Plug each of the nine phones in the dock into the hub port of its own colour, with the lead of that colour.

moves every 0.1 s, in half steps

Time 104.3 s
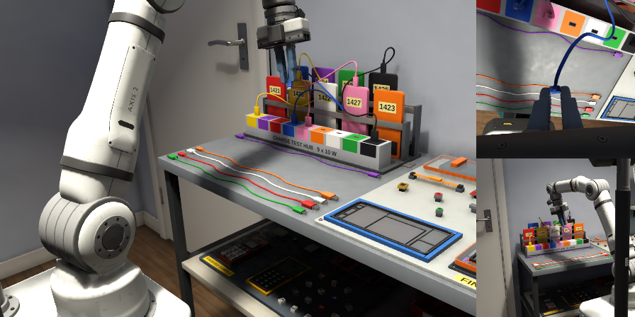C519 R526546508509598481586483451011e466492444

R478444586532514484500
R480446587532512484500
R484450588532512484500
R498462590532514484500
R512476594532514484500
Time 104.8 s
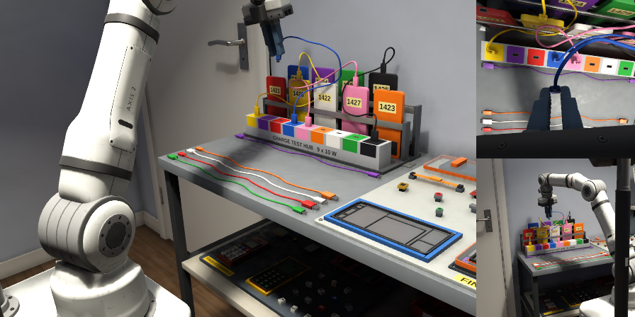C519 R523534530522597506576487437011e463493448

R528488596533514482500
R538494596533514482500
R543498597532514481500
R542504594530512483500
R539514581529512484500
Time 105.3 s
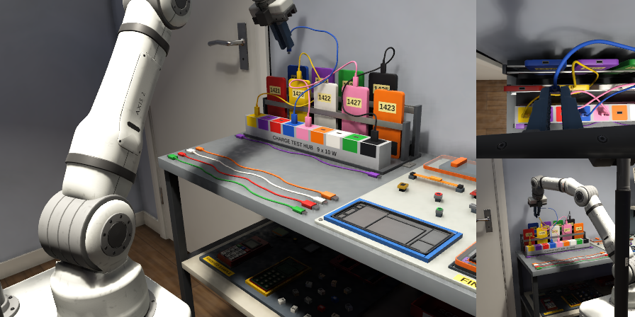C519 R532533554538588528567495426011e466500457

R538522563525510486500
R529530541517508490500
R521532523510504493500
R511522508
R504510501
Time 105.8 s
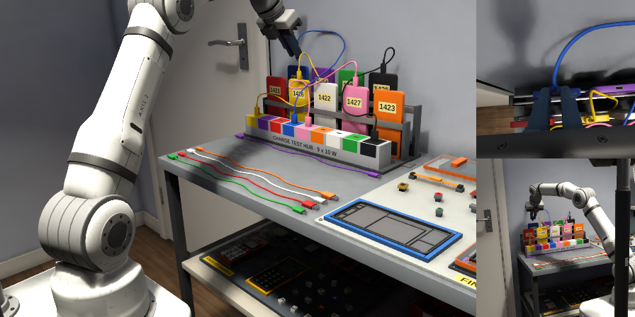C519 R538539562545582536563499422011e467502460

hold
R500502500500500500500
hold
hold
R498506499
R498512499
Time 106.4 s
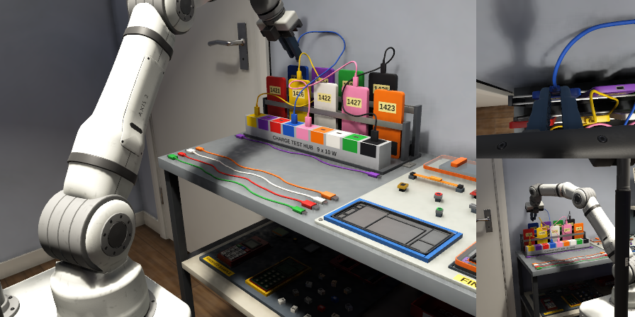C519 R538540562545582536563499422011e467502460

R500514500
R500510500
R500510500
R500510500
R500512500
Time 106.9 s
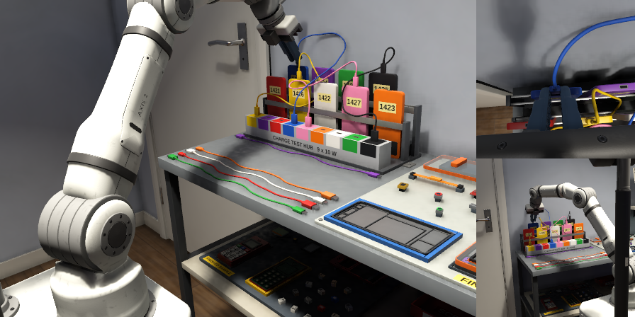C519 R538543562545582536563500422011e467502460

R500516500
R500522500
R500528500
R502532501
R502534501
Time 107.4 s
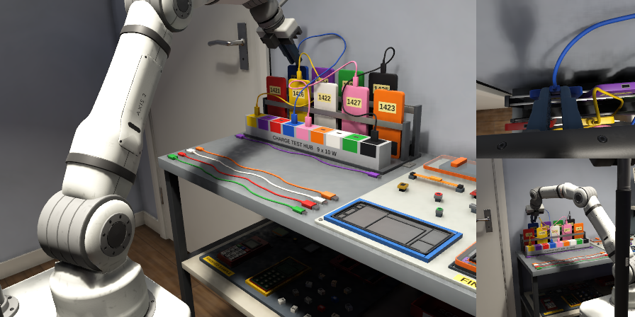C519 R538544562546580537563500422011e467501459

R502532501
R502530501
R502518501
R500508500
R500502500
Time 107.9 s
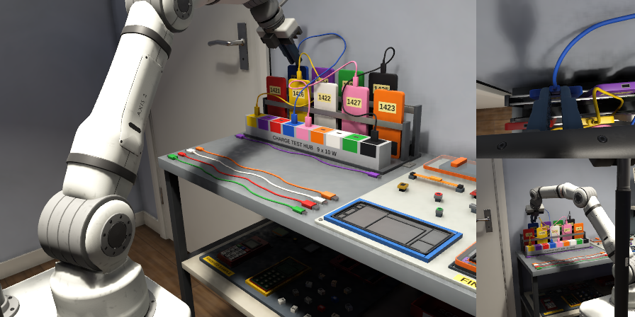C519 R538544562545581537563500422011e467501459

R500500500
R500498500
hold
hold
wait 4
R500496500500500500517
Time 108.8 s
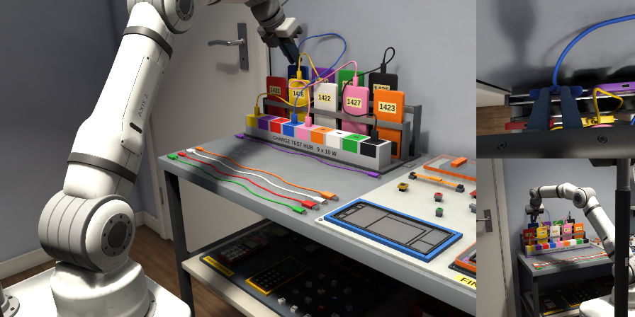C519 R538544562545582536563500422011e467502460

hold
hold
hold
hold
hold
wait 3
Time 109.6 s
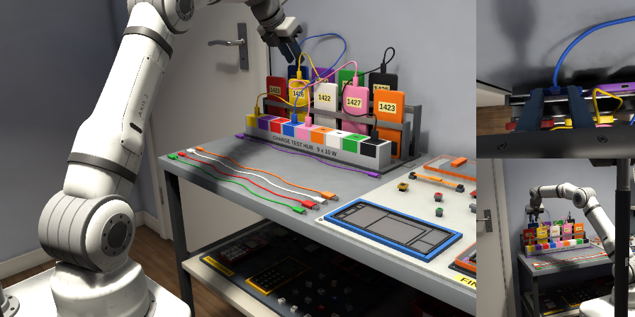C519 R538544562545582536563500422028e467502460

R494490495500500500495
R488478489
R476458479497496500500
R467448471492494501500
R461452459483488502500
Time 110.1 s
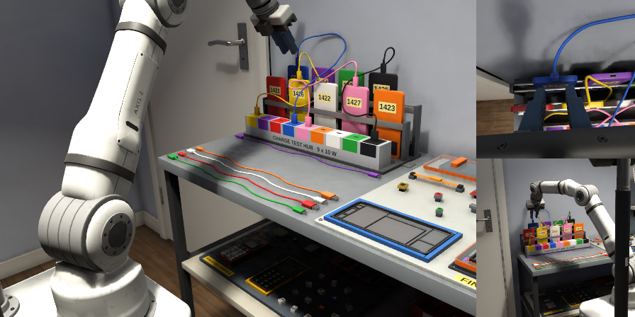C519 R533537559544583535565498424023e465499457

R459466447476484502500
R459488435470480503500
R456502428469478505500
R459510425468478506500
R462512427466478505500
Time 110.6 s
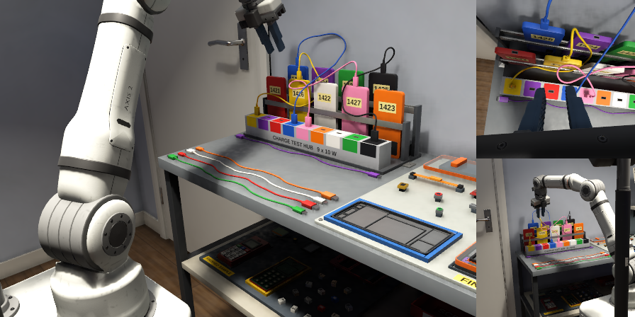C519 R522534540536592519578482440023e459493449

R472518427466478505500
R484526428466478505500
R498536426468478503500
R508542429468478503500
R512544430466478505500
